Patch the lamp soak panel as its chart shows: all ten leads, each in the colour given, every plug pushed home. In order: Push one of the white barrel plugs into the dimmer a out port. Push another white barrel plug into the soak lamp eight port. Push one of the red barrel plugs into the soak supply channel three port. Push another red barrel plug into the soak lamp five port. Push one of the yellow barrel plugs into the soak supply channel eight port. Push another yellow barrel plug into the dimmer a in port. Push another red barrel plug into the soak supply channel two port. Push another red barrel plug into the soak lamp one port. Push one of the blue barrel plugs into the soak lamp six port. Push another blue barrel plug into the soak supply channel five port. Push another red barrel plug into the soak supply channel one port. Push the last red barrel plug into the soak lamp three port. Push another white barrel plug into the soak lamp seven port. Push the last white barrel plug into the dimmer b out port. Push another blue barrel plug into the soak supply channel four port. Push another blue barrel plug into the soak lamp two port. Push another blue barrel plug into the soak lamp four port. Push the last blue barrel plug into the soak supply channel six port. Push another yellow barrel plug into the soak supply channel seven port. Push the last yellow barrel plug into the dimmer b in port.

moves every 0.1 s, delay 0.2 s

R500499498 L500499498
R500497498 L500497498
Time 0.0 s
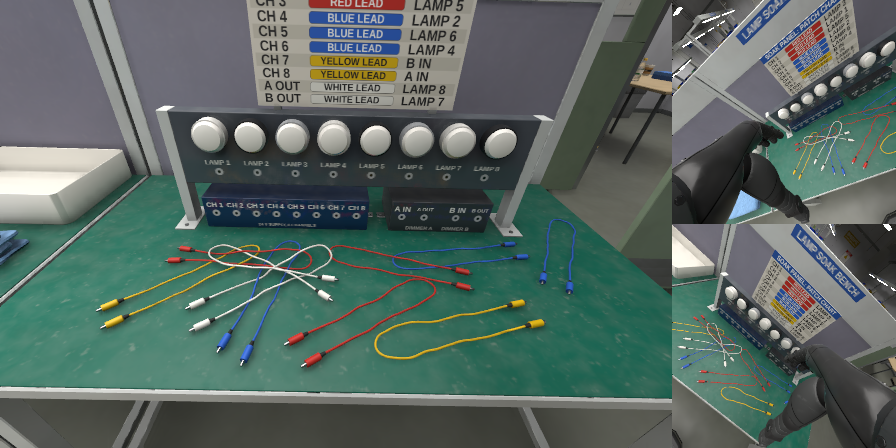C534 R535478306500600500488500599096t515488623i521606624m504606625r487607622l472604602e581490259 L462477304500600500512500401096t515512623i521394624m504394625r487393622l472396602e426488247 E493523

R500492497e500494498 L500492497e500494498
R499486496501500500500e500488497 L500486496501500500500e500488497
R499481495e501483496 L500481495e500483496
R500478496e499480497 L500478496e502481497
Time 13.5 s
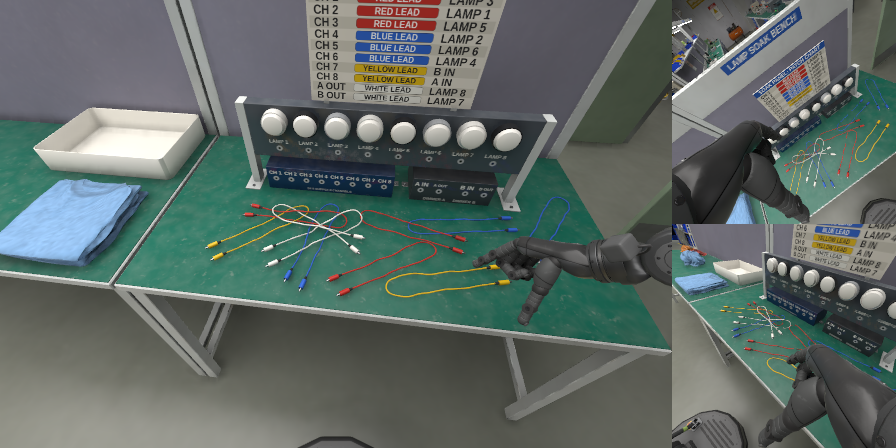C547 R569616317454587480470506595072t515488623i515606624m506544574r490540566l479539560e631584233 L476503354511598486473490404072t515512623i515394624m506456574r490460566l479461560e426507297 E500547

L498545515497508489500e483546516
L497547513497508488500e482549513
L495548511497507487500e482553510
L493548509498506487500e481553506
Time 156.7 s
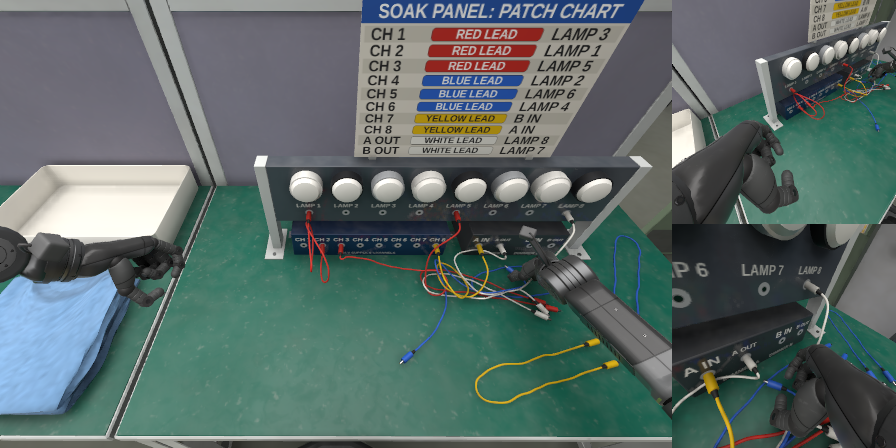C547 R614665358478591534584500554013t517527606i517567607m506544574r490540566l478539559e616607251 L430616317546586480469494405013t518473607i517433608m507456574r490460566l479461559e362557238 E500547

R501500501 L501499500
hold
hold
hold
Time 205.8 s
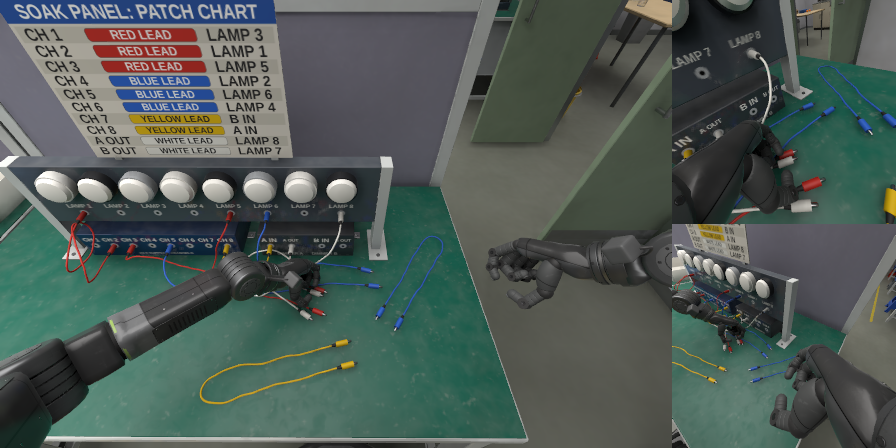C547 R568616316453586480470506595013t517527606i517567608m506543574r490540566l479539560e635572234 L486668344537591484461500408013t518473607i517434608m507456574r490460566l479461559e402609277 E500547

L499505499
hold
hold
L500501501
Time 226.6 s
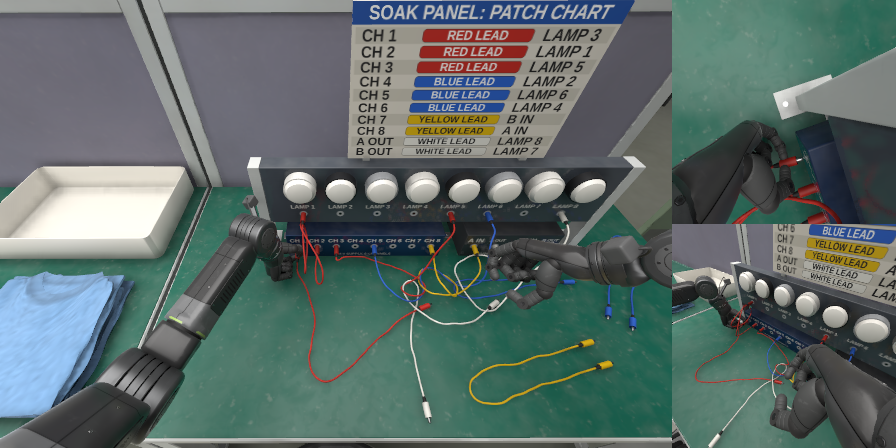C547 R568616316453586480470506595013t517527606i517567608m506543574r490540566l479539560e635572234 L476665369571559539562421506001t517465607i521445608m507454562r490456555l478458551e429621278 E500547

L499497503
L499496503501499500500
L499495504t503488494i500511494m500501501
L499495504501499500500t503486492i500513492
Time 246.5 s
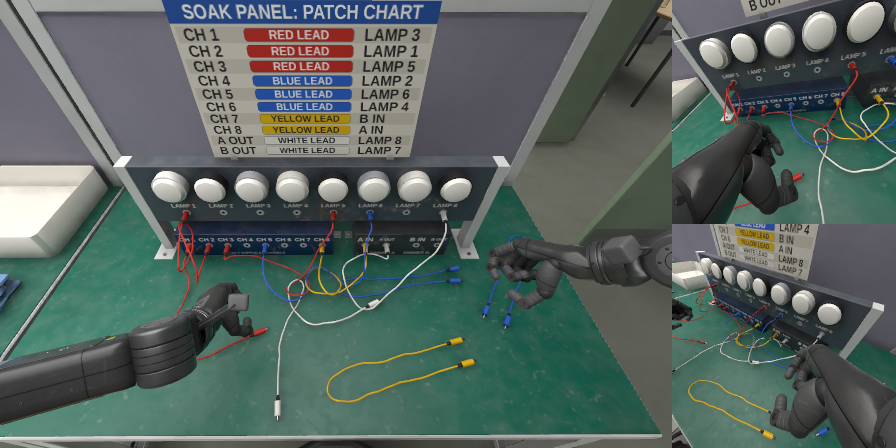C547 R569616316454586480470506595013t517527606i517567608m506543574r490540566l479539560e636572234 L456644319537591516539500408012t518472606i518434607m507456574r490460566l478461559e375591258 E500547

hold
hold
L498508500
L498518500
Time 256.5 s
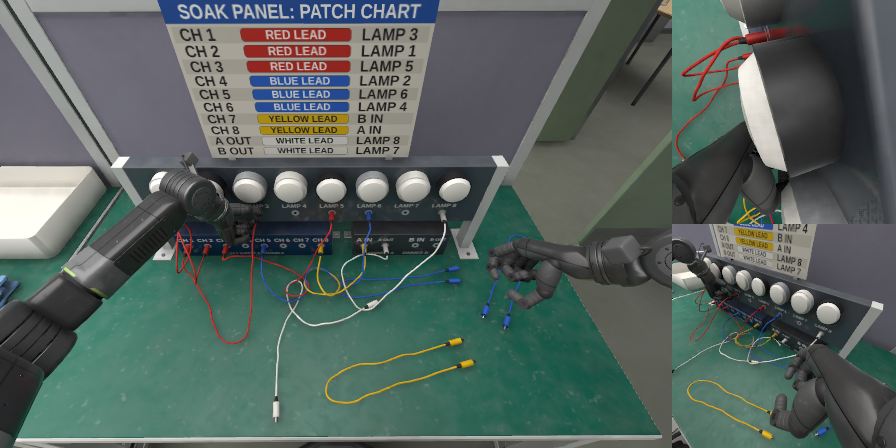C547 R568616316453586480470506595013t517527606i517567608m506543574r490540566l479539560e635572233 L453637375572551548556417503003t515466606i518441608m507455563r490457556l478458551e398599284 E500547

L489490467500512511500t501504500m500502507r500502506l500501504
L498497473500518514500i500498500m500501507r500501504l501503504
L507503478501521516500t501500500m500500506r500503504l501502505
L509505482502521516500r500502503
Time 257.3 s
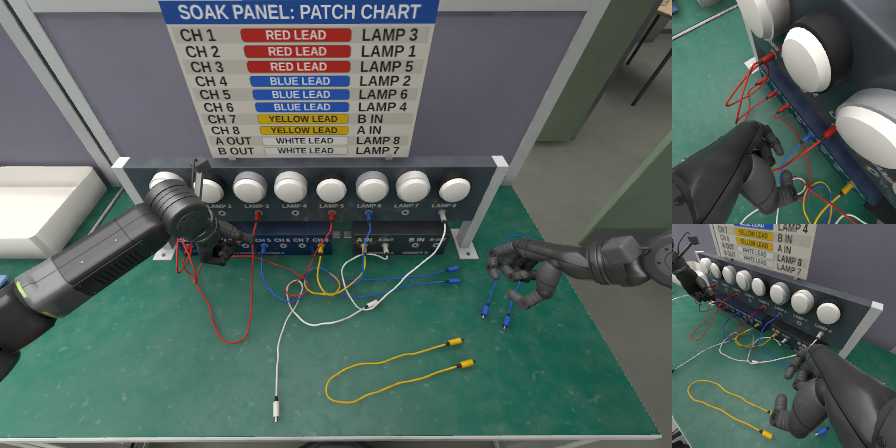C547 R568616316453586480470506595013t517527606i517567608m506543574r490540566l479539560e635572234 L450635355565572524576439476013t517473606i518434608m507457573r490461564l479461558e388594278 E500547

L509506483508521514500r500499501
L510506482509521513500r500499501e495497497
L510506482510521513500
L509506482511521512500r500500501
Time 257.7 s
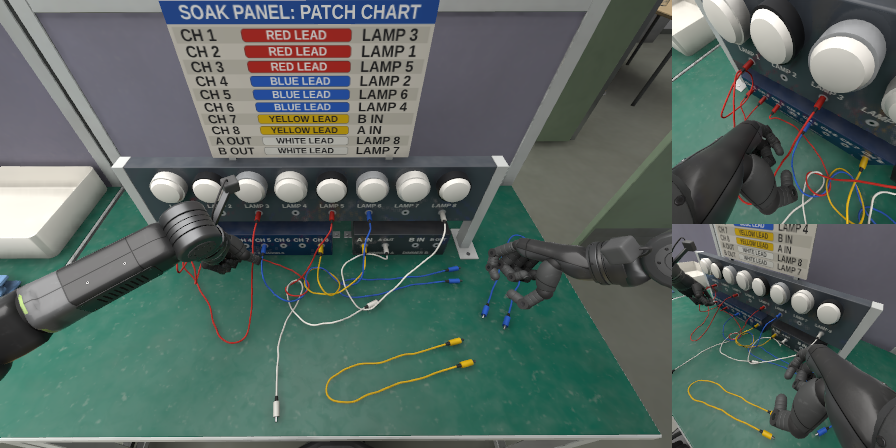C547 R568616316453586480470506595013t517527606i517567608m506543574r490540566l479539560e635572234 L454639347553584513573462444012t517472606i518434608m507457574r490460565l478461560e386593277 E500547

L510506482511521510500
L510506482512521510500
L509506483513520509500
L508506484512518507500
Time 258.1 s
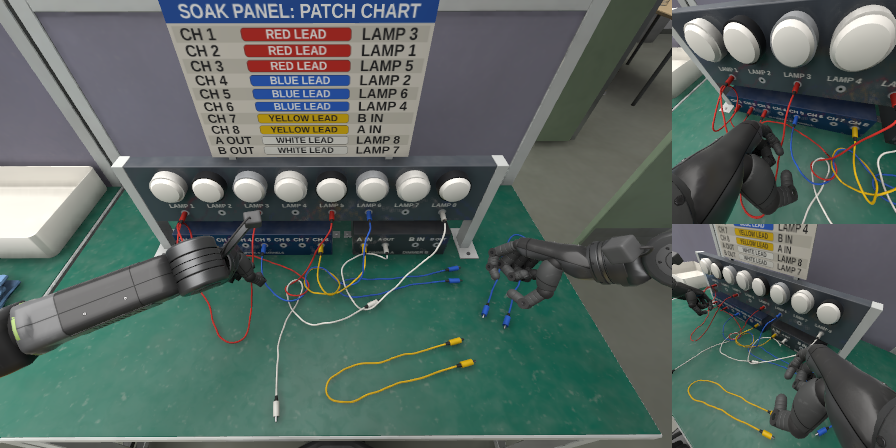C547 R568616316453586480470506595013t517527606i517567608m506543574r490540566l479539560e635572234 L458641340542590512557484419012t517472606i518434608m507457574r490460566l478461560e384593274 E500547

L505503489507512504500
hold
L500500500
hold
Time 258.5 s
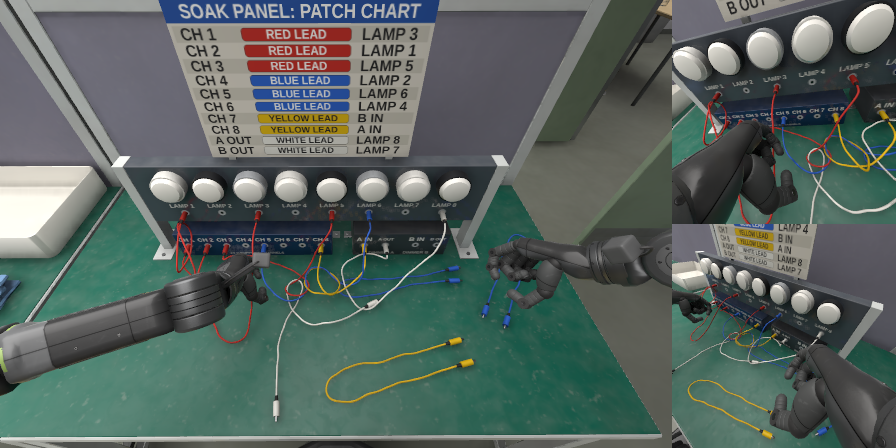C547 R568616316453586480470506595013t517527606i517567608m506543574r490540566l479539560e635572234 L461643335537592516539500408012t517472606i518434608m507457574r490460566l478461560e382593270 E500547

hold
hold
B500497500
B500489500
B500478500
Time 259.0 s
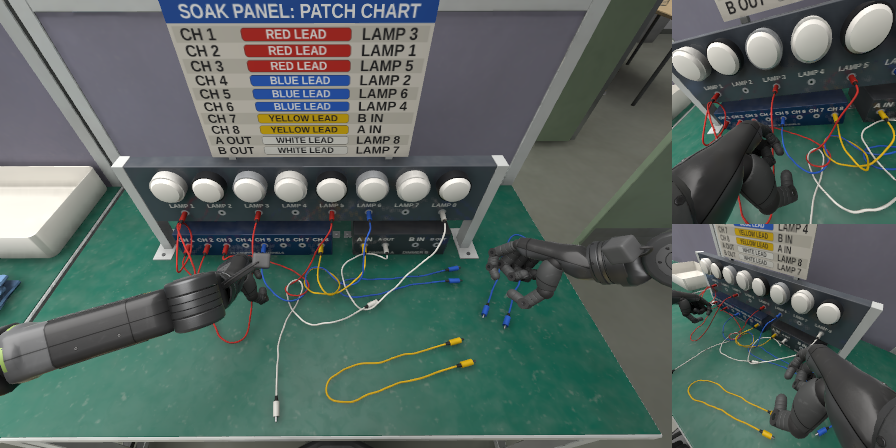C547 R568616316453586480470506595013t517527606i517567608m506543574r490540566l479539560e635572234 L461643335537592515539500408012t517472606i518434608m507457574r490460566l478461560e382593270 E500547

B500466500
B500456500
B500448500
B500443500
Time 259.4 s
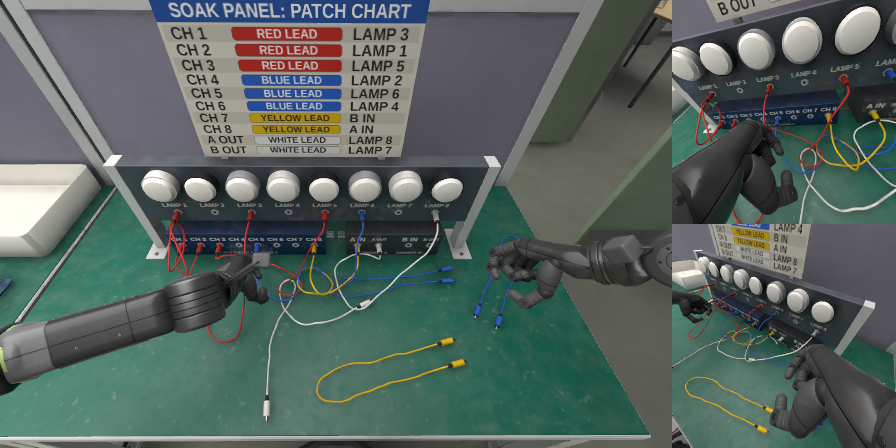C547 R569616316454586480470506595013t517527606i517567608m506543574r490540566l479539560e637572234 L462644335538591515539499408012t517472606i518434608m507457574r490460566l478461560e384593270 E500547

B500440500
B500439501
B499442500
B499446500
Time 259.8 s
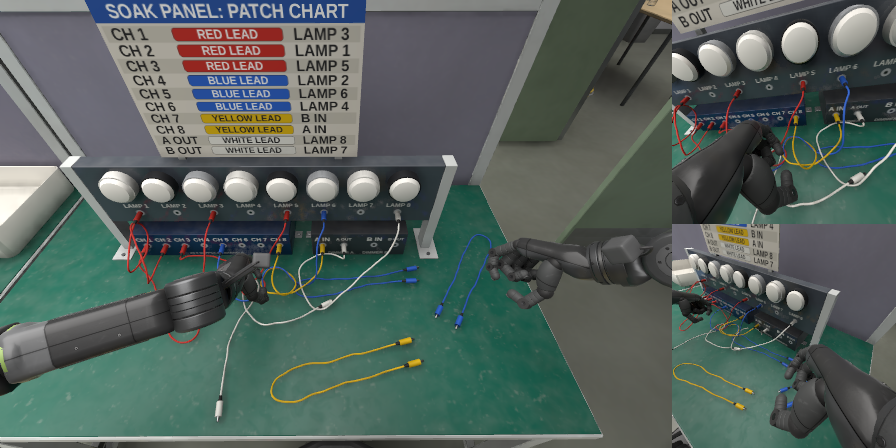C547 R568616316453586480470506595013t517527606i517567608m506543574r490540566l479539560e635572234 L461643335537592515539499408012t517472606i518434608m507457574r490460566l478461560e382593270 E500547

B500454500
B500463501
B500473500
B500485500
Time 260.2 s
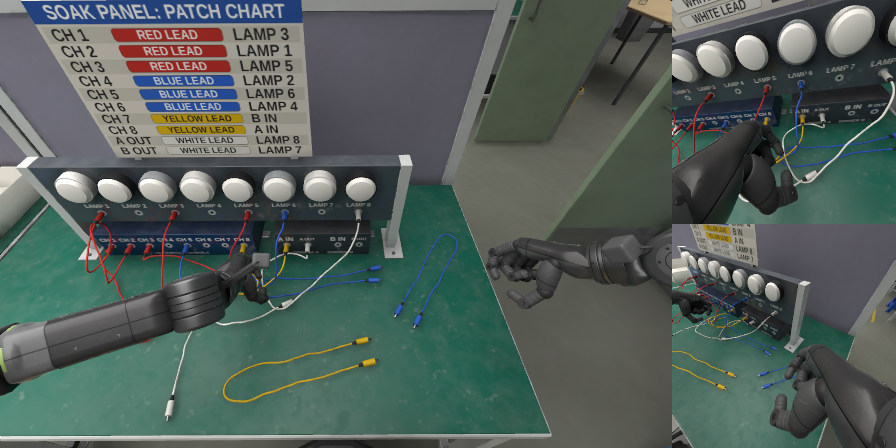C547 R568616316453586480470506595013t517527606i517567608m506543574r490540566l479539560e634572234 L460643335537592515539500408012t517472606i518434608m507457574r490460566l478461560e380593270 E500547

hold
hold
hold
hold
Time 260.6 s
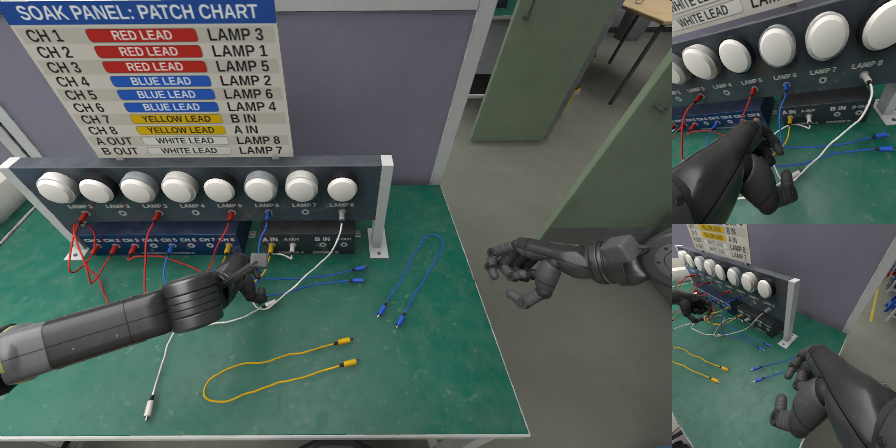C547 R567616316453586480469506595013t517527606i517567608m506543574r490540566l479539560e634571234 L460643335537592515539500408012t517472606i518434608m507457574r490460566l478461560e380593269 E500547

hold
hold
hold
hold
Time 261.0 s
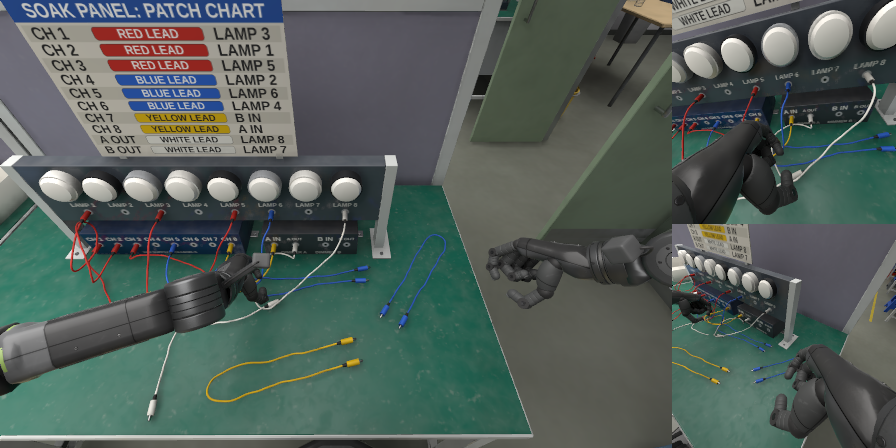C547 R569616316454586480470506595013t517527606i517567608m506543574r490540566l479539560e636572234 L461643335537592515539499408012t517472606i518434608m507457574r490460566l478461560e382593270 E500547

hold
L499508501
L501518503
L502527504
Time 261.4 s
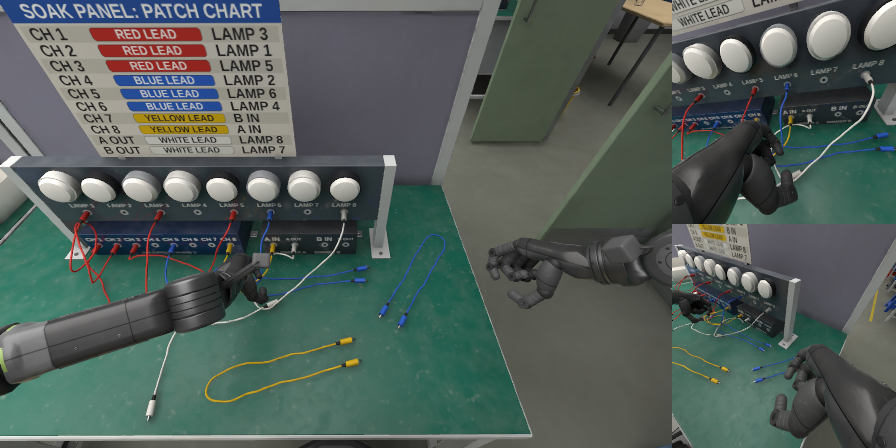C547 R568616316453586480470506595013t517527606i517567608m506543574r490540566l479539560e635572234 L461643335537592515539499408012t517472606i518434608m507457574r490460566l478461560e382593270 E500547

L502531505501500500500
L501533503
L500531501e507511497
L499524500e505507498
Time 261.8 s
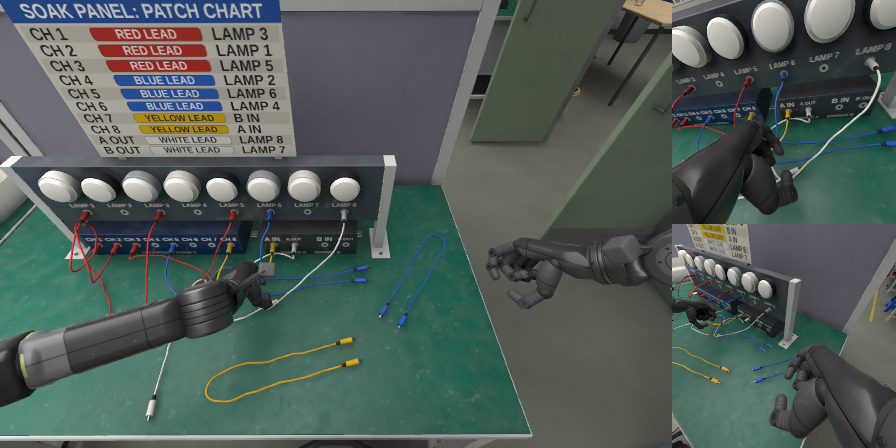C547 R568616316453586480470506595013t517527606i517567608m506543574r490540566l479539560e635572234 L462653336537592515539500408012t517472606i518434608m507457574r490460566l478461560e384598269 E500547

L499519500e504506498
L499510500e502504499
hold
hold
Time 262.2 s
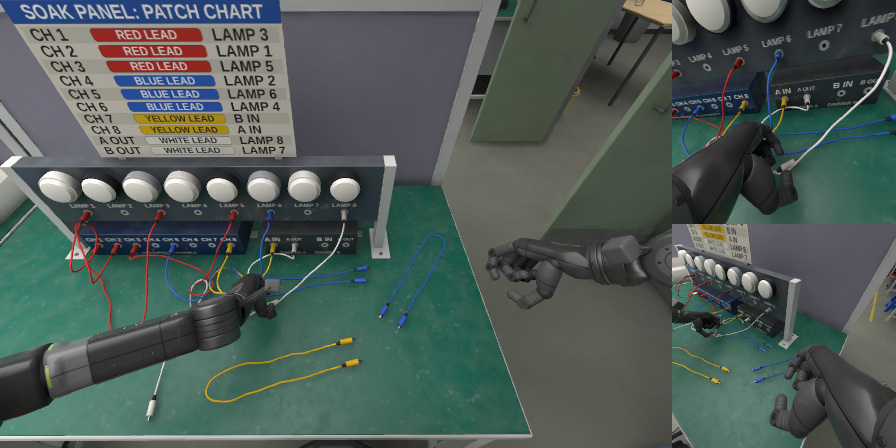C547 R568616316453586480470506595013t517527606i517567608m506543574r490540566l479539560e635572234 L462664337537591516539500408012t517472606i518434608m507457574r490460566l478461560e387602268 E500547

hold
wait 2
L497504503t501498500
L495508505500499499500t501494498i501505498m500500499r500500499l501500499
L494510507t500498500i500502500m499500500r499500500l501500500
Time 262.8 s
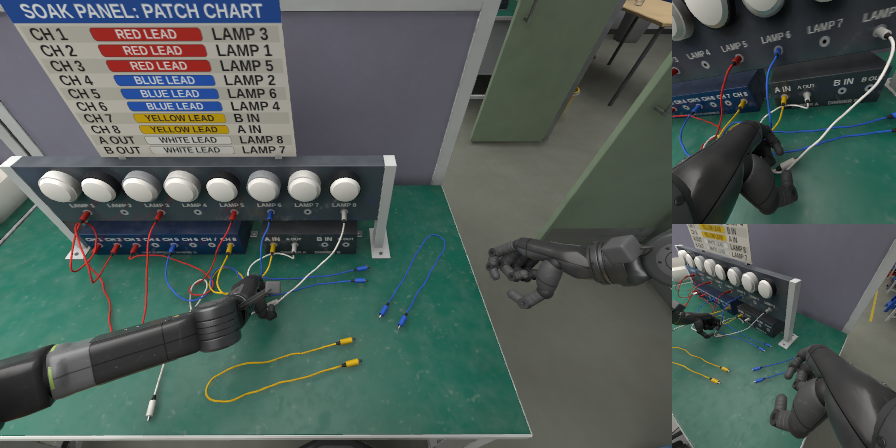C547 R568616316453586480470506595013t517527606i517567608m506543574r490540566l479539560e635572234 L462665337537591516539500408012t517472606i518434608m507457574r490460566l478461560e387602268 E500547

L495509506500499500500t500497499i500504499r500500499
L496509504t501491496i501509496m500500497r500500498l500500498
L498509501t500501500i500501500m500499500r500500501l500501500
L499509500t501496499i501505499m500500499r500500499l500500499
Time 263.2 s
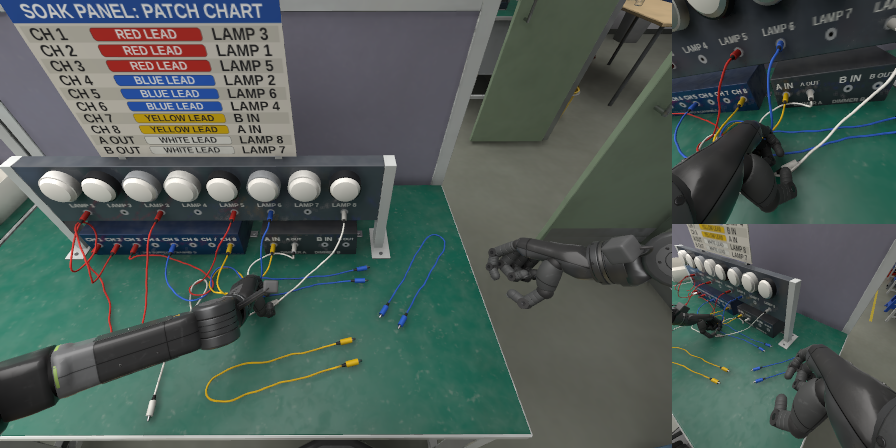C547 R568616316453586480470506595013t517527606i517567608m506543574r490540566l479539560e635572234 L460668339537591516540500408007t518469606i518437607m506457574r490460566l479461560e388603268 E500547

L500508500t499505503i499496503m500500502r500500501l500500501
L499507500
L499506500
L500505500
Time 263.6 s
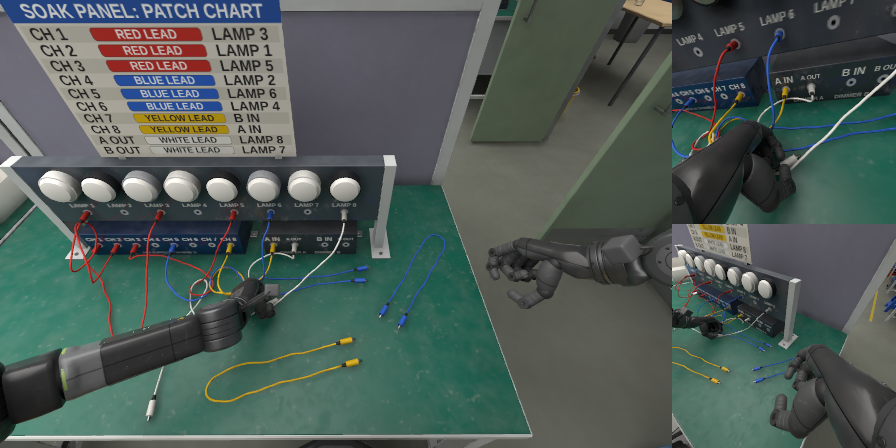C547 R568616316453586480470506595013t517527606i517567608m506543574r490540566l479539560e635572234 L460672340537591516540500409001t518465605i519441606m506457573r490460565l479461559e389605267 E500547

L500505500
L499505500
Lt500502502
hold
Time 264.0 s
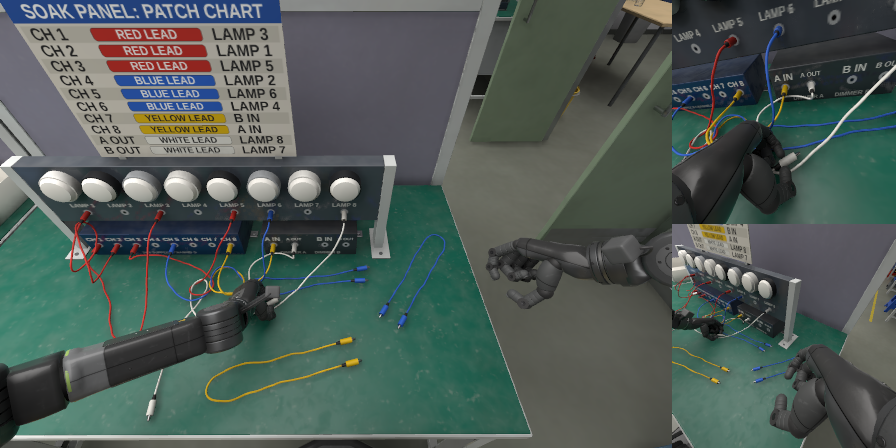C547 R568616316453586480470506595013t517527606i517567608m506543574r490540566l479539560e635572234 L460674340537591517540500409006t517468605i518438608m506457574r490460566l479461559e389605268 E500547

Lt500502503
Lt500499502i500503500
Lt500497502i501505500
Lt500496501
Lt499502501i500505500
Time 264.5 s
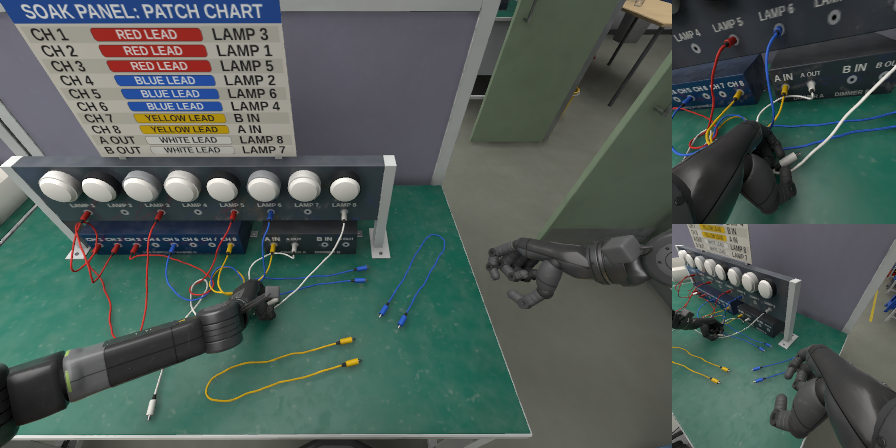C547 R568616316453586480470506595013t517527606i517567608m506543574r490540566l479539560e635572234 L460674340537591517540500408005t518467605i518438608m506457574r490460566l479461559e389605268 E500547

Lt500495498i501507496m500500499r500500499l500500499
Lt501487494i503514491m500500497r500500497l501500497
L499503499t502480490i504518487m500500497
L499498499m500500497r500500497l501499497
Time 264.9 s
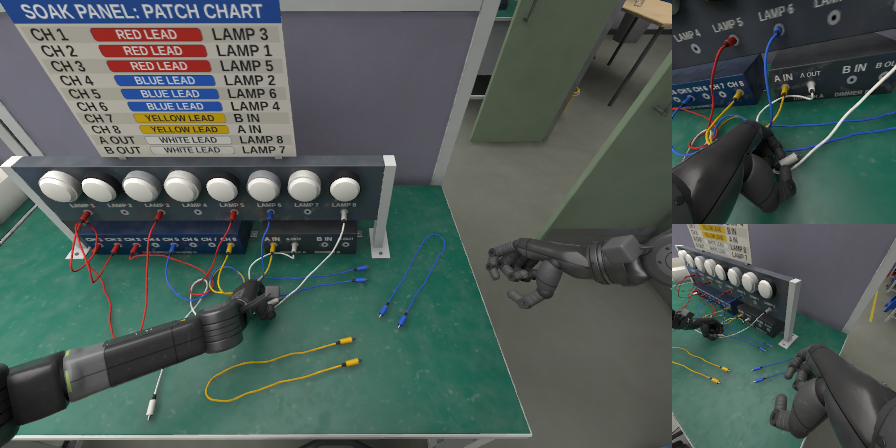C547 R568616316453586480470506595013t517527606i517567608m506543574r490540566l479539560e635572234 L460674340537591517540500409002t518466605i518443608m506457574r490460566l478461559e389605268 E500547

L499492499499499500500m500500497r500500497
L500483498498498499500i504519488m500500497r500500497l500500498e495492503
L502474495497496498500t502485492i503515491m500500497r500500497l500500498e494490505
L506467488493490496500t501489495i502511494m500500497r500499497l500500498e496492505
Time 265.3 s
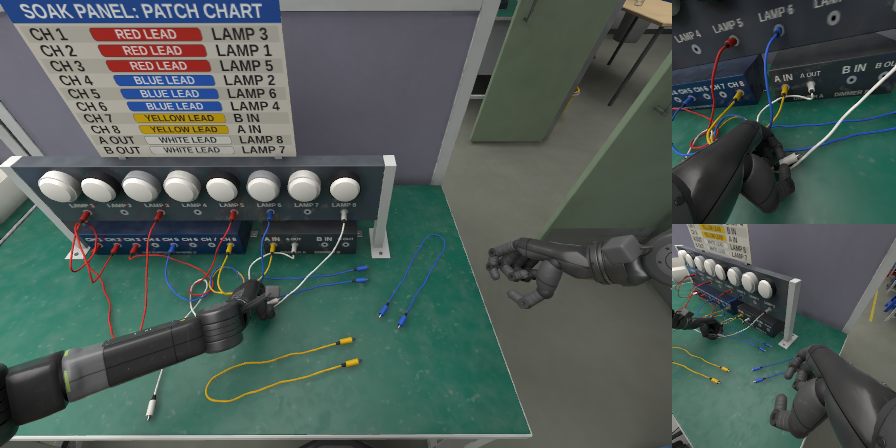C547 R568616316453586480470506595013t517527606i517567608m506543574r490540566l479539560e635572234 L460673339537591516541500409000t518464605i519443607m506457570r490460562l479460556e389605267 E500547

L510464482489485493500t501491495i502510494m500500497r500499497l500499498e500496505
L514465480487481490500t502488494i503512493m500500497l500499498e505500507
L516470480486479488500t502486492i503513491r500499498e509504508
L519476484486478487500t502484491i503515490m500499498l500499499
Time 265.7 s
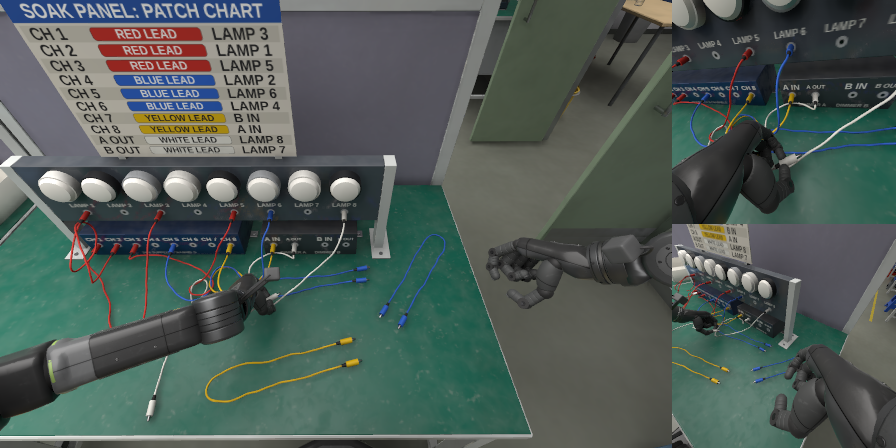C547 R568616316453586480470506595013t517527606i517567608m506543574r490540566l479539560e635572234 L462661335541590513552489415000t517464606i518443608m506456566r490460558l479460553e388602269 E500547

L520479488487478486500t503483490i504517489r499499499l500499499
L522481493488478485500t503481488i504519487m500499499r499498499
L522484498489479485500
L521485506491478484500
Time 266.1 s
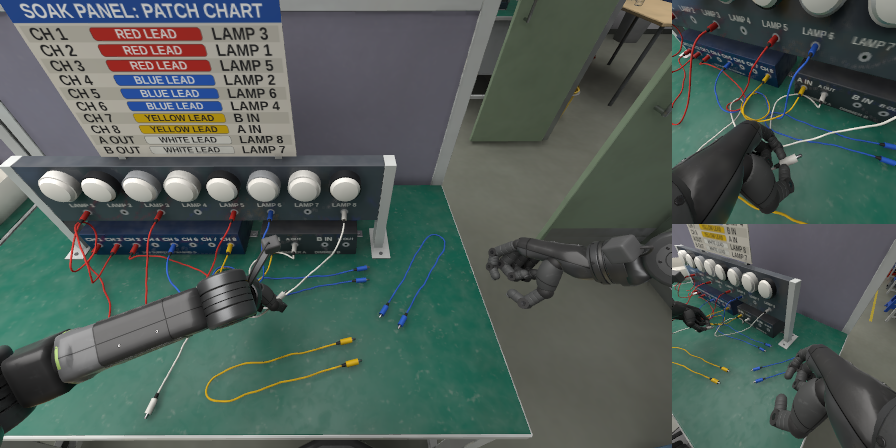C547 R568616316453586480470506595013t517527606i517567608m506543574r490540566l479539560e635572234 L470649328553584511570464439000t517464606i519443608m506456563r490459556l478459551e392605272 E500547

L519487513492478483500e520510508
L515490525493478483500
L512492536495478483500
L507494548496479483500
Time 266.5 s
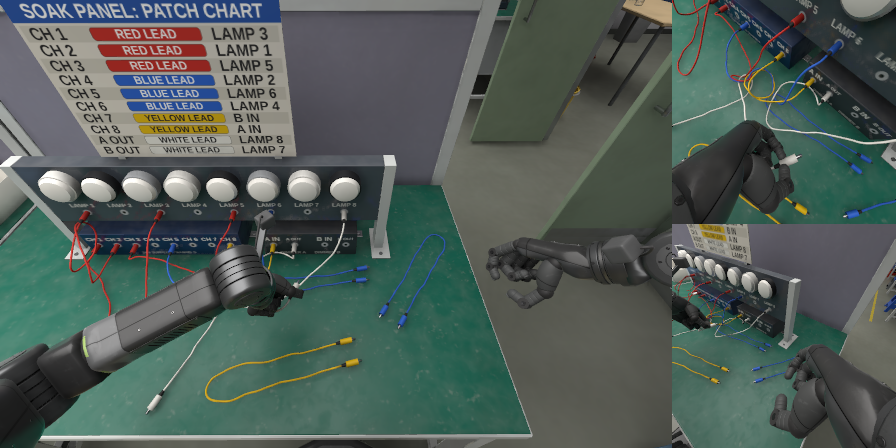C547 R568616316453586480470506595013t517527606i517567608m506543574r490540566l479539560e635572234 L479643330566573519574441468000t517464606i519443608m506455563r490457556l478458551e400610275 E500547

L504495555498481483500
L501495555499484486500e519498515
L500496548500488490500e517495516
L499495537501492495500t503480487e514494515
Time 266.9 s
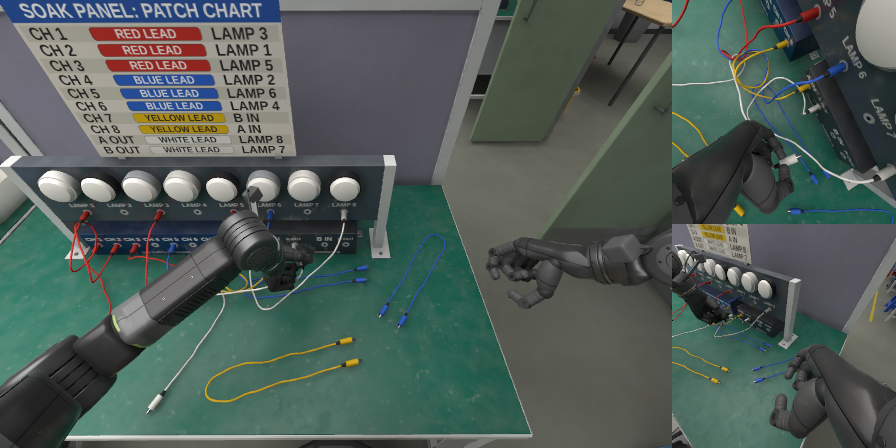C547 R568616316453586480470506595013t517527606i517567608m506543574r490540566l479539560e635571234 L484640349574557535563423492000t517464606i519443608m506455563r490457556l478458551e409613279 E500547

L499496526501496497500
L499496513
hold
L499499500
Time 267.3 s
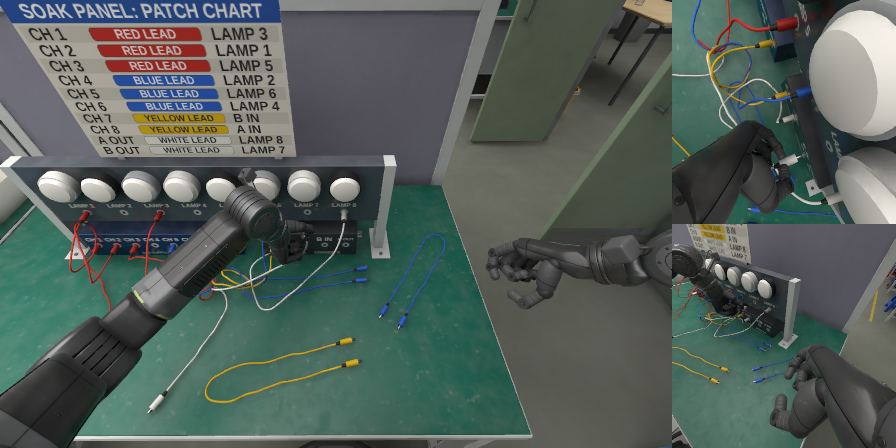C547 R568616316453586480470506595013t517527606i517567608m506543574r490540566l479539560e635572234 L484638365574550545556417500000t517464606i519443608m506455563r490457556l478458551e415611285 E500547

hold
L499499501
L499498506497502500500
L499498513495505500500
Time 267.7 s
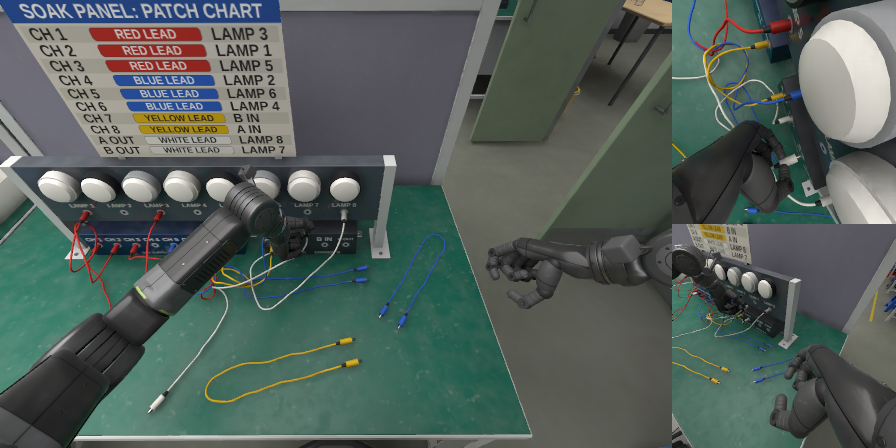C547 R568616316453586480470506595013t517527606i517567608m506543574r490540566l479539560e635572234 L484638367574550545556417500000t517464606i519443608m506455563r490457556l478458551e416611285 E500547

L499498517496504500500
L498498517
L499499512
L499498508
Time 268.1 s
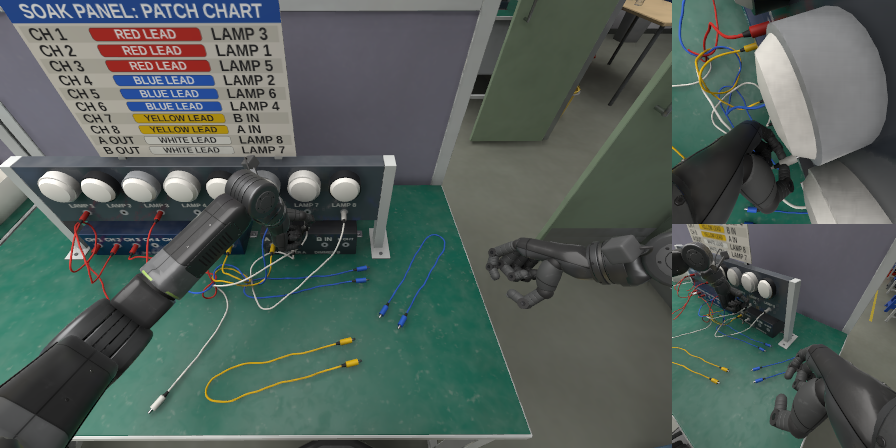C547 R568616316453586480470506595013t517527606i517567608m506543574r490540566l479539560e635572234 L484638372576552539556417502000t517464606i519443608m506455563r490457556l478458551e418608289 E500547

L498499505501499500500
L498497504502498500500
L498498504503496500500
L499497504503495500500
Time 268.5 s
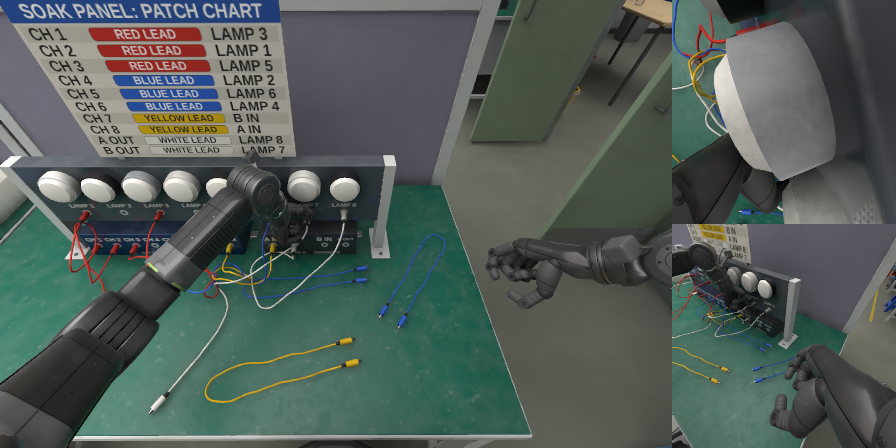C547 R568616316453586480470506595013t517527606i517567608m506543574r490540566l479539560e635572234 L484638375576552539556417501000t516464606i519443608m506455563r490457556l478458551e420606292 E500547

hold
hold
hold
L498497503502496499500
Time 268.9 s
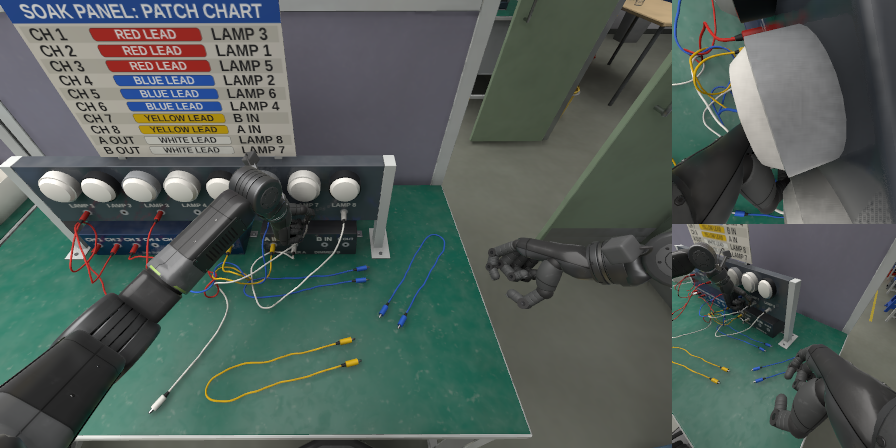C547 R568616316453586480470506595013t517527606i517567608m506543574r490540566l479539560e635572234 L484638377574551544556417502000t515463606i519443608m506455563r490457556l478458551e421607291 E500547

L498496504502493499500
L498496505502494500500
L498496507i504520486
L498496508
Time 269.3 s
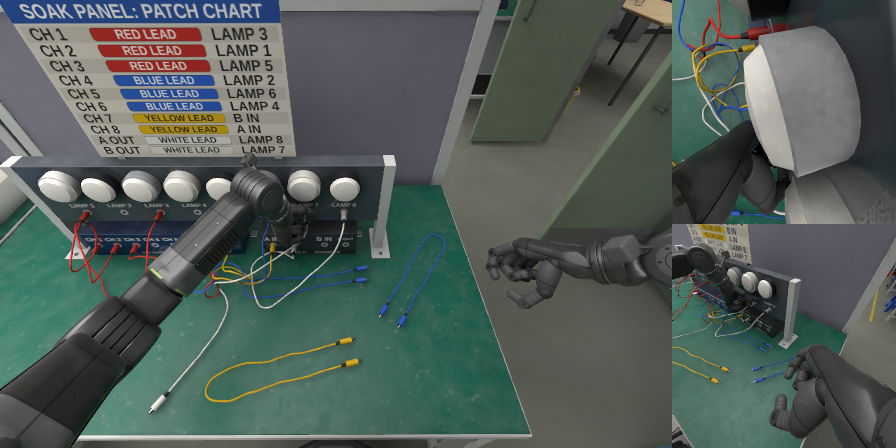C547 R568616316453586480470506595013t517527606i517567608m506543574r490540566l479539560e635572234 L484638377572550549555417504000t515463606i518443609m506455563r490457556l478458551e421608291 E500547

L498496510
L498495511
L498495511
hold
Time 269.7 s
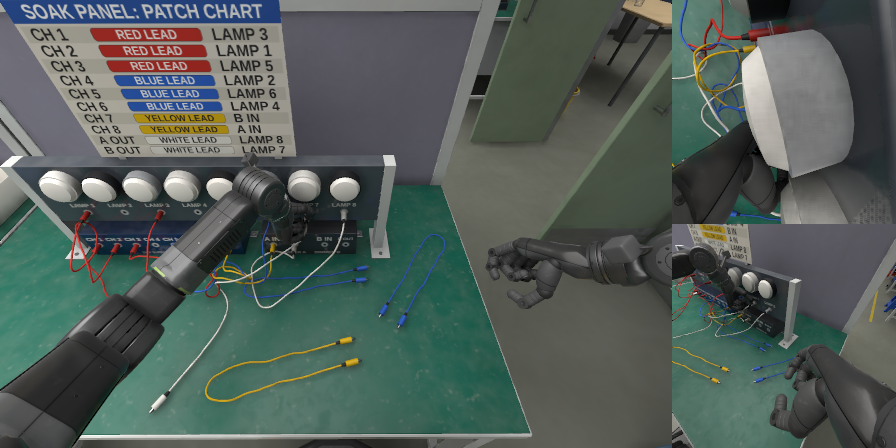C547 R568616316453586480470505595013t517527606i517567608m506543574r490540566l479539560e635572234 L484637379571550550555417505000t514463605i519443609m506455563r490457556l478458551e422607292 E500547

hold
L498498503t506481488
L499499499t505487493i503514490m500500503r500501502l500501501
L499500499t503499499i500501496m500501506r500502507l501501503
L498499498t502507501i499492499m500501510r500502506l501502507
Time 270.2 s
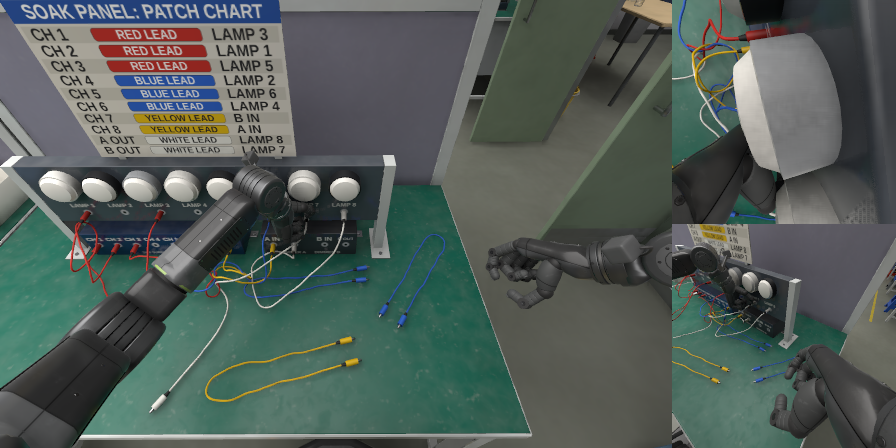C547 R568616316453586480470506595013t517527606i517567608m506543574r490540566l479539560e635572234 L484637379571550550555417505000t514463605i519443609m506455563r490457556l478458551e422607292 E500547

L492495490t502509502i499490500l501501504e489500496
L486490480500501501500t502510503i499491501m500500505r500500503e480500492
L479486471500505504500t501504500i500497500l500500502
L475485466500511506500t500501499r500500502
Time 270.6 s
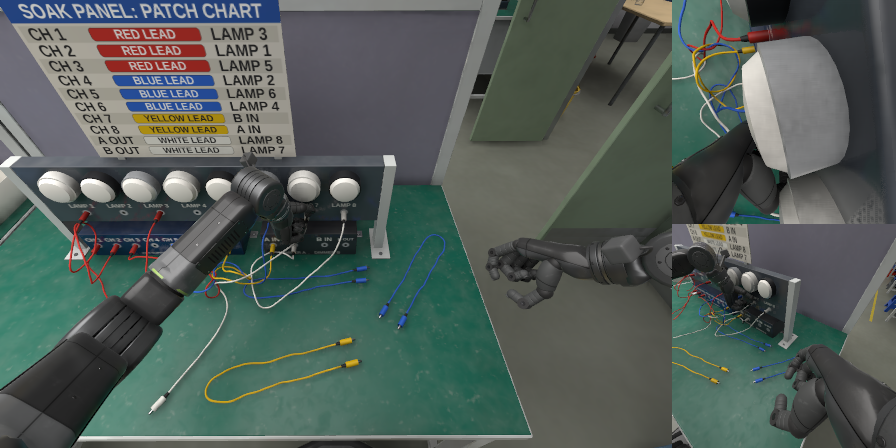C547 R568616316453586480470506595013t517527606i517567608m506543574r490540566l479539560e635572233 L483637377571550550555417504008t517469606i518436607m506457572r490459562l479460556e420608290 E500547

L475490469500519507500i500501500r500500502
L477495475500525507500l500500501
L479499480501528507500
L481501483501528507500r500500501
